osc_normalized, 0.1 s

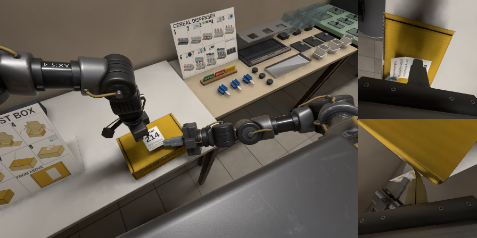R 410 -108 106, 39 88 -29, -65 4 -76, 0. L 456 -22 134, 3 0 -100, 99 14 3, 0. Base. Camera 117 -29 678, 53 -23 -81, -40 -92 0

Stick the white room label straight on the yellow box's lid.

[0.000, 0.000, 0.000, 0.000, 0.000, 0.000, 1.00, 0.008, -0.074, -0.038, 0.000, 0.000, 0.000, 1.00, 0.000, 0.000, 0.000]
